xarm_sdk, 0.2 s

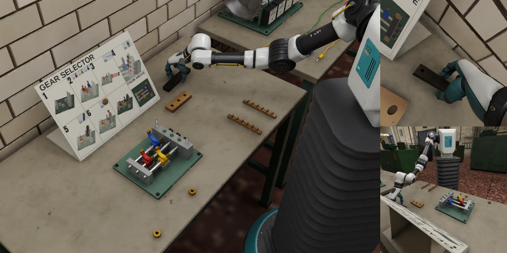R 537 -536 869, 0 0 -100, 76 -64 0, 43, tips 15 18 124, 24 76 126, 6 76 126, -10 40 66, -21 39 59. Base. Camera 650 798 1954, -9 -69 -72, -99 12 1
arm.set_servo_cartesian([536.9, -536.2, 869.2, -179.9, 0.3, 49.9])
arm.set_gripper_position(383)
arm.move_thumb(14.7, 17.7, 124.3)
arm.move_index(23.7, 76.1, 125.6)
arm.move_middle(5.9, 76.0, 125.6)
arm.move_ring(-10.1, 39.9, 66.3)
arm.move_little(-21.2, 39.3, 59.2)
base.move(0.0, 0.0, 0.0)

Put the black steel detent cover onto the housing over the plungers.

arm.set_servo_cartesian([537.0, -536.3, 869.4, -179.9, 0.3, 49.9])
arm.set_gripper_position(286)
arm.move_thumb(14.7, 23.7, 124.3)
arm.move_index(23.6, 70.1, 125.6)
arm.move_middle(5.9, 69.9, 125.6)
arm.move_ring(-10.2, 40.2, 65.8)
arm.move_little(-20.9, 39.1, 59.2)
base.move(0.1, -0.2, 0.0)
